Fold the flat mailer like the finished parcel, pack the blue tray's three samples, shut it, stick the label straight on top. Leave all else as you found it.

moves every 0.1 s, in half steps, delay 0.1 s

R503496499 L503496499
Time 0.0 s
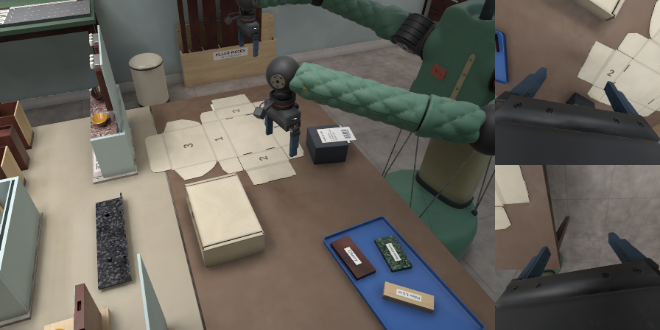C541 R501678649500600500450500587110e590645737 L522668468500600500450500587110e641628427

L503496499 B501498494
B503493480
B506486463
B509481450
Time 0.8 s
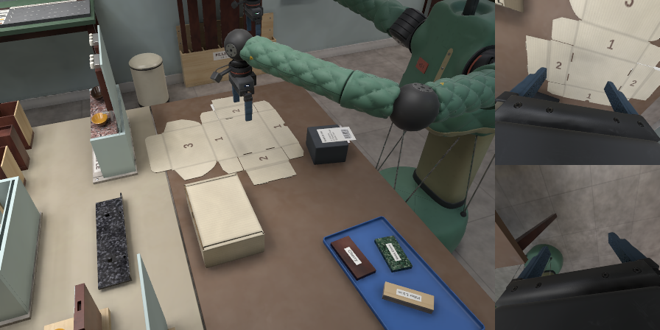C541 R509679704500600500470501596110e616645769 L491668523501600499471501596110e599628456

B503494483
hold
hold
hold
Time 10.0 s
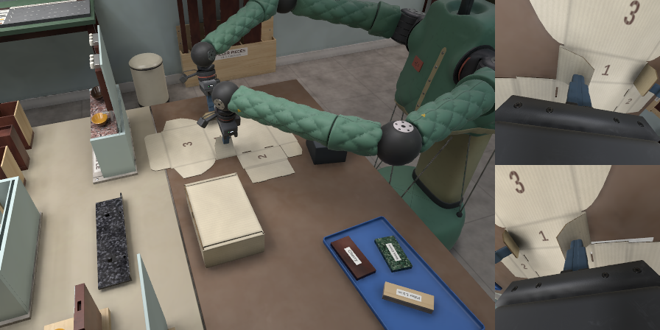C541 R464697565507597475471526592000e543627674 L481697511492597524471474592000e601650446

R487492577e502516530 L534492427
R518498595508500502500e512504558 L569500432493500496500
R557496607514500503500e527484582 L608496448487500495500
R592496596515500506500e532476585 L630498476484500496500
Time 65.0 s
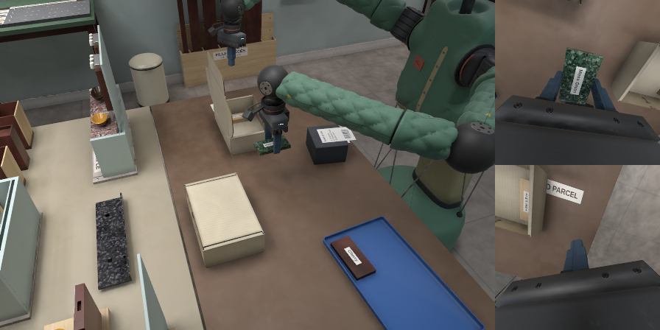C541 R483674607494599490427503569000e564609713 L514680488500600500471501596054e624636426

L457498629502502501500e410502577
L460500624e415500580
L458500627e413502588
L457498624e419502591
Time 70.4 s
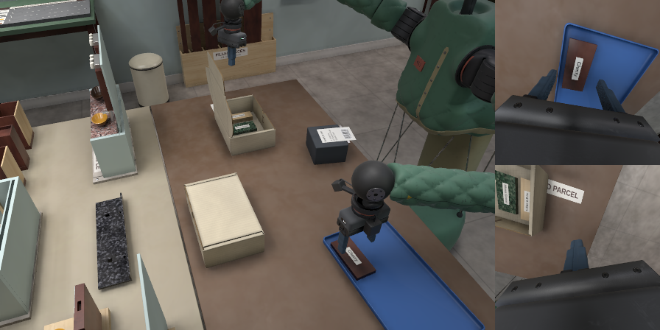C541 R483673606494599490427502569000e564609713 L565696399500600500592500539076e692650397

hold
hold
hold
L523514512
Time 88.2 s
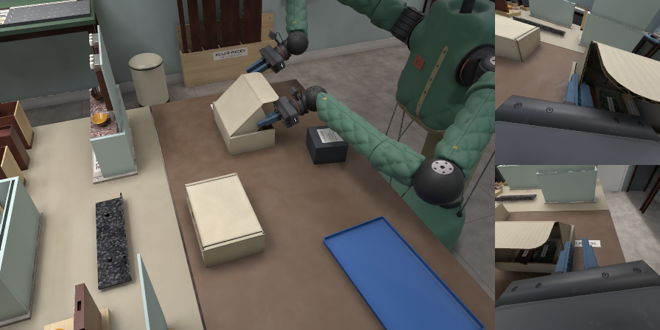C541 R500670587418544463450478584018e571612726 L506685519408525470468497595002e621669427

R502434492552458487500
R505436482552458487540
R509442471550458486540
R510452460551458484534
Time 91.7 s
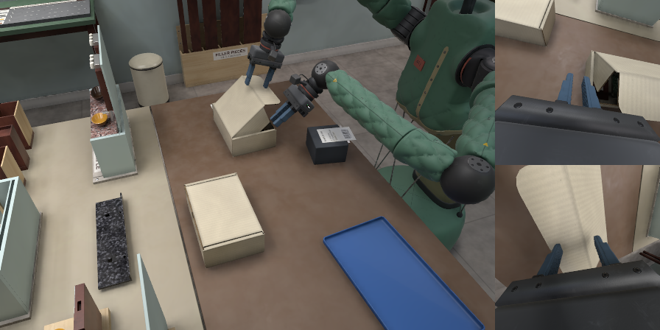C541 R506666550467594491410466473060e563580672 L516676502435573480471500596018e631656419

L396510470517500437500
Re491510491 L399512481515500440500e394484587
Re491510491 L409510484514500447500e396484595
L420512494514500451540e398478605
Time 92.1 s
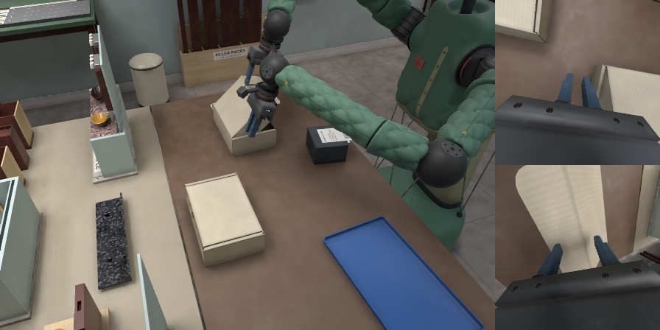C541 R506667550468594491410466473060e563580672 L495679494475597493472500596018e611651435

L433520517512500455540e399464614
L440520536511500458540e405454626
L445520545510498460540e404460644
L453522564509498466540e407486652
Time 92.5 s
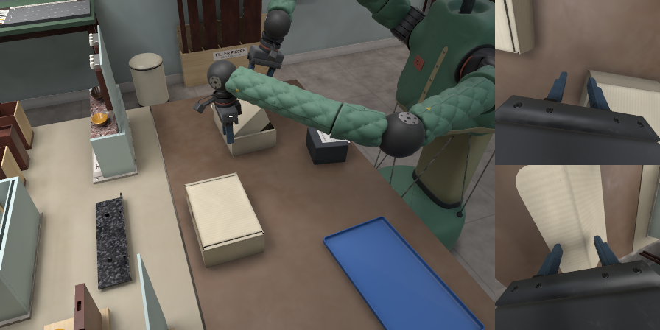C541 R506666550467594491410466473060e563579672 L480683498509600503472500596058e592642460

L459526587506500471500e415516663
L468538605506500476500e424534668
L474550622503500486500e437544655
R504502502 L487552620e458542616
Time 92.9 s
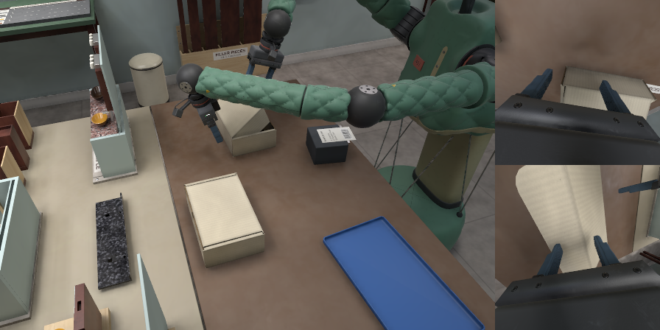C541 R506666550467594490410466473060e563579672 L471690517530595509471500596090e578645488

R505520503 L516536581e482530543
R505538503 L537516533
R497542496 L530502502
R489538494e477530479 L512500499
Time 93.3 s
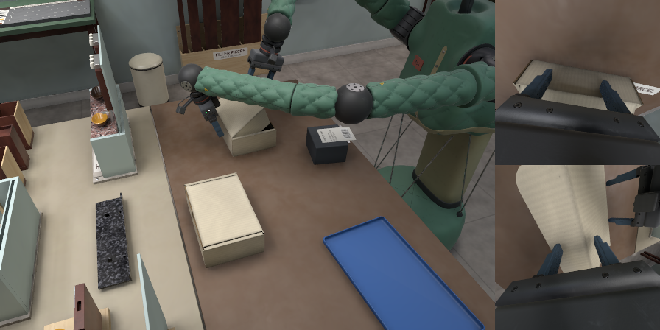C541 R506672551467594490410466473060e562582671 L474697532530595508472501596090e578648487

R482538495e477530475
R481534497e477532475
R481534497e476532476 L505496498
R484532496
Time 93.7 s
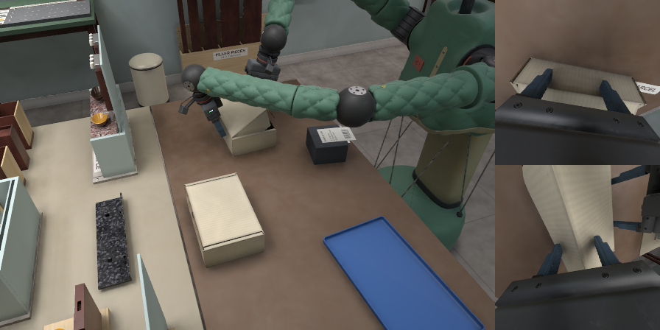C541 R503680550468594490410467473061e559585669 L474698533530595509471500596090e578648487

R493528496
R503524499
R508518502
R512518502500500500527
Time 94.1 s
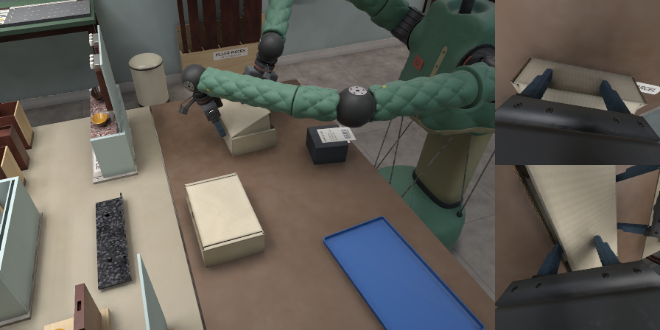C541 R502685550467594491410466473061e557587668 L474697533530595509471500596090e578648487

R522518505
R528522508e493512492
R521528504e488520489
R509532500e474544493
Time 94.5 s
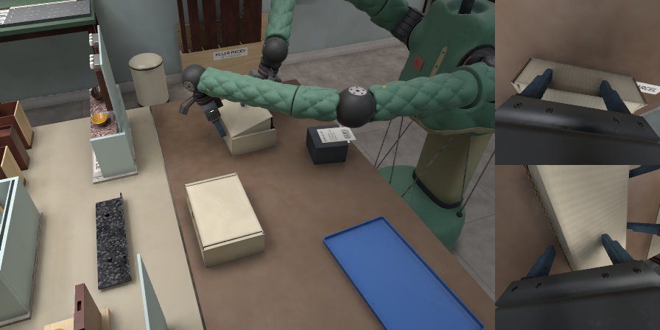C541 R506690551467594490410465473088e557588668 L474698532530595509471500596090e578648487

R504530500e469556499
R503524499e473552500
R501516498e480538494
R503510499e485526490
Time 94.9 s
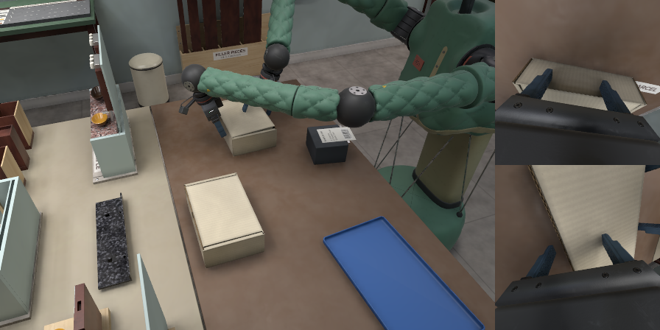C541 R506696551467594490410466473088e554595670 L474698532530595508472500596090e578648487

Re488520489
hold
R503500499
hold
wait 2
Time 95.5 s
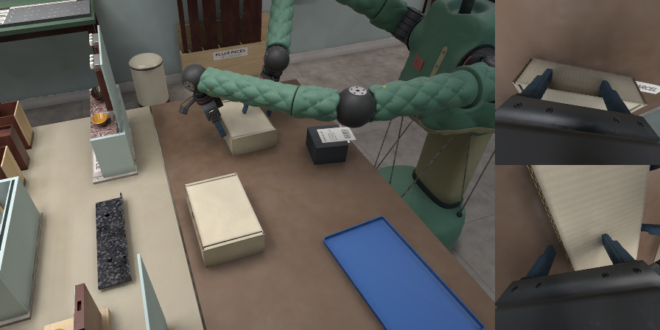C541 R506697551467594490410465473088e554595670 L474697532530595508472500596090e578648487

hold
L504498497
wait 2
R503492499 L503496499
R504454497 L496490495
R508410493e512476499 L490480493502504501460
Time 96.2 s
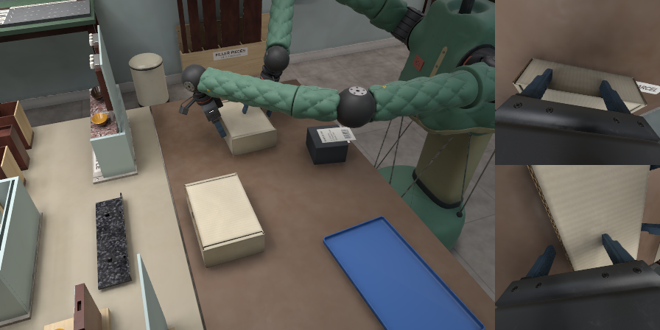C541 R506696551467594491410466473088e554594671 L474698532530595508472500596090e578648487

R536388487500500504500e524454497 L493458487503528506460
R567392479498502512460e531444489 L502438479505554512460
R593426465495506527460e534438470 L514432469506566514460
R607464455493508539460e533436441 L524438463508570515460
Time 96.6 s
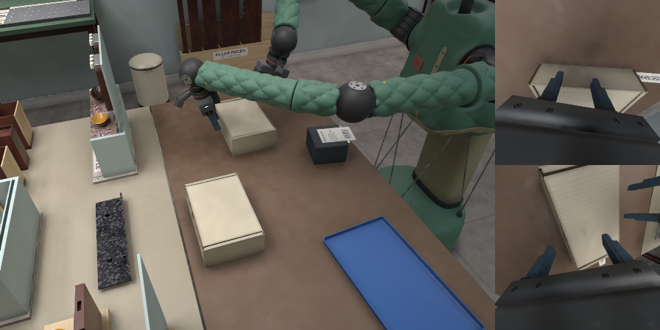C541 R515674548461591489412459475084e563579670 L472688529526596504498497600050e580641484

R610496449492508545460 L538458457509568514460
R610508449492508545474 L548474455507566513478
R613514448492508545500 L554484456507566513500e542500420
R615514449491508547500 L561486457507568513500e545502418
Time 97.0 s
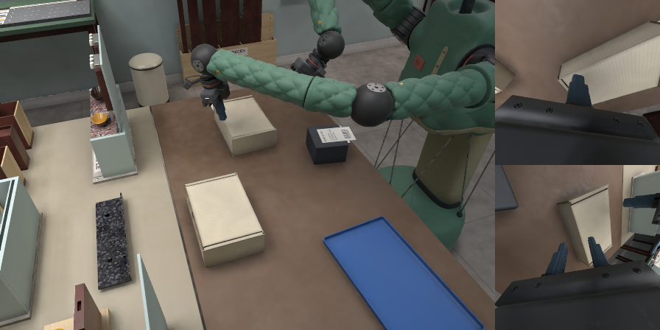C541 R539673538432573488429431483026e571567648 L481680520516599498548494588000e589638466

R613512453489508546500e522494342 L562488458507566513500e548508421
R607510455491508543500e518514345 L558490463508562511500e545514431
R605512455491508543500e529522332 L554492465506560510500e546516434
R602512456491508543500e541526327 L553492467506560510500e549518437
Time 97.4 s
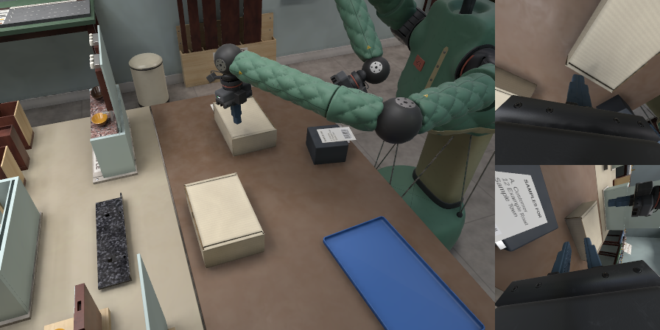C541 R563676527412545488456411491026e578566614 L493678511505600498584497555000e601638448

R605512455492506532500e534542349 L543492475504546509500
R613516453495504518500 L522494489503522504500
R600538460
R570574474
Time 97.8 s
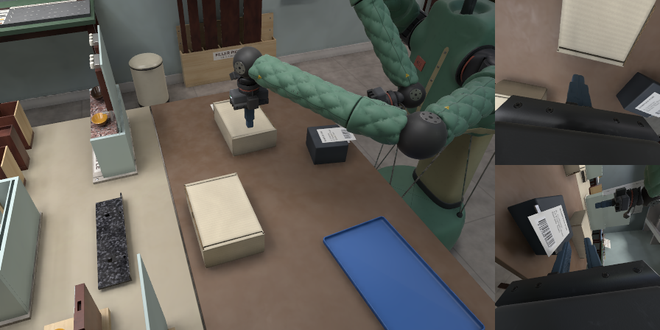C541 R586680516404526490474403497026e586574584 L500678506500600500595500530000e606640441

R540574487
R518540496
hold
R501496503
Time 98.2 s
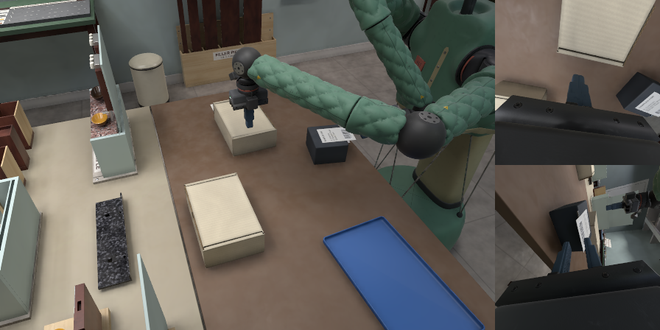C541 R593692513404526490474403497026e587582574 L500678506500600500595500531000e606639441

hold
hold
hold
R498498504 L498498504
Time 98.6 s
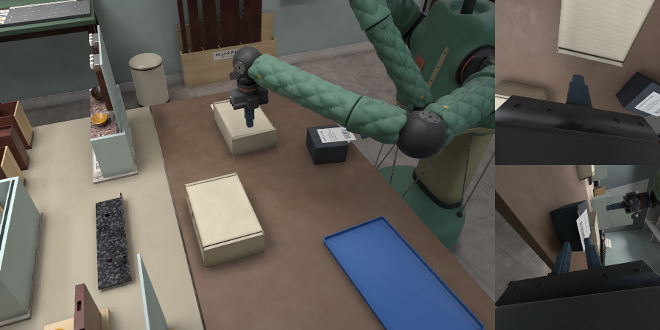C541 R593692513404526490474404497026e587582574 L500678506500600500595500531000e606640441

hold
R500498504
hold
hold
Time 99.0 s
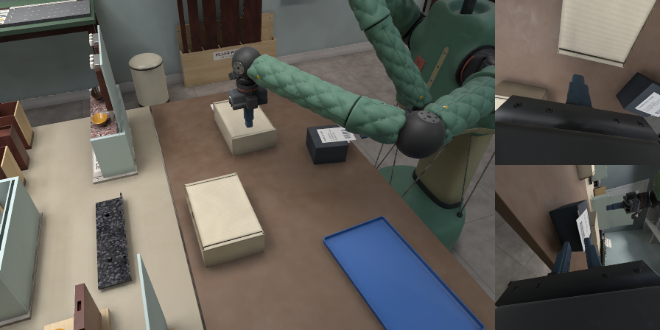C541 R593692513404526490474404497026e586582575 L500678506500600500595500531000e606640442

R474496498e495498509
R449496494499500502500
R450496496
R467498498
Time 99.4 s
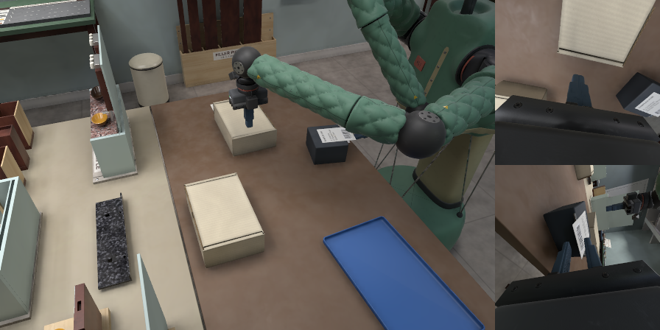C541 R585692512404525490475403497026e585581578 L499678506500600500595500531000e606640442

R485498499
hold
hold
R503496504500500500474
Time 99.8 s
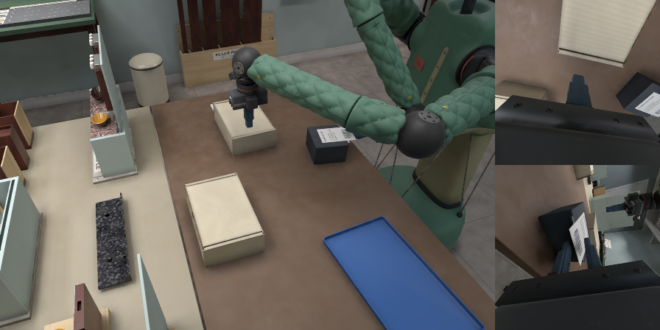C541 R583692512404526490475403497026e584581579 L500678506500600500595500531000e606640441

hold
hold
hold
hold
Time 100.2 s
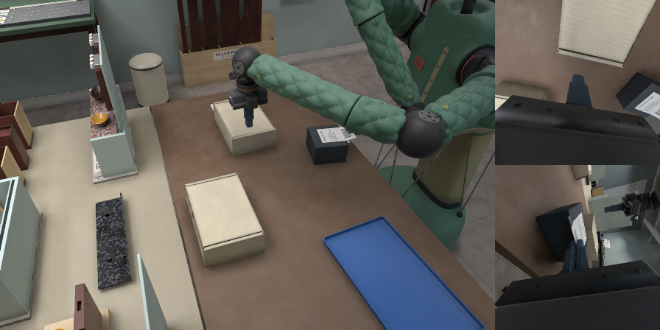C541 R583691512403524490476403497000e585580579 L500677506500600500595500531000e606639442

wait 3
L501496503
hold
hold
R508498502
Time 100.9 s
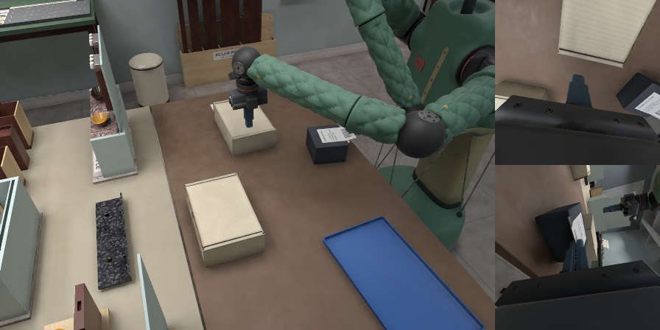C541 R583691512403523490477403497000e585580578 L499678506500600500595500531000e606640442

R514488503
R523466503
R527444505
R511422513e505454546
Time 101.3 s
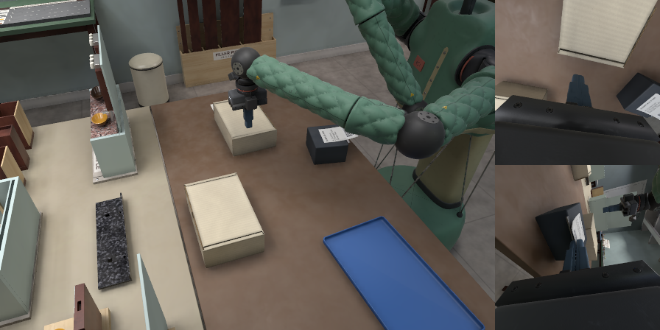C541 R585687512404525490475403497000e586576582 L499678506500600500595500531000e606639442

R492414520e501446566
R453434534500496500500e483458584
R420466546500492500500e466476595
R405484552500490500500e459488596
